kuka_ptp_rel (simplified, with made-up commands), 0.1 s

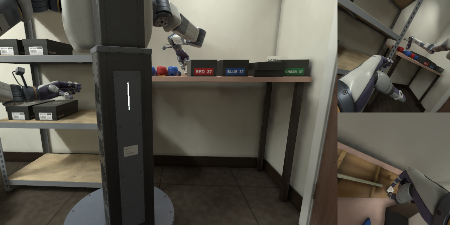R joints 62 65 -51 67 42 -91 46, 534 -656 874, -31 -4 -95, 51 -85 -13, 9, tips 15 30 125, 15 63 126, 7 43 74, -10 40 66, -21 39 59. L joints -37 38 -4 116 131 -57 -46, 237 123 764, -30 -93 -23, -87 36 -34, 96, tips 15 12 123, 21 -106 124, 4 -106 125, -13 -107 122, -28 -104 102. Torso joints 601. Base. Camera -727 171 854, 85 -47 -21, -49 -87 0

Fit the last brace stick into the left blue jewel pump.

R: PTP_REL {A1 0.81, A2 -0.71, A3 -0.18, A4 -0.91, A5 0.16, A6 -0.20, A7 -2.63}
R: GRIP(0.5)
R: SET_thumb({thumb_x -1.0, thumb_y -5.5, thumb_z 3.0})
R: SET_index({index_x -1.9, index_y 11.4, index_z 3.7})
R: SET_middle({middle_x -1.0, middle_y 0.0, middle_z 1.0})
R: SET_ring({ring_x 0.0, ring_y 1.0, ring_z 1.0})
R: SET_little({little_x 0.0, little_y -1.0, little_z 2.0})
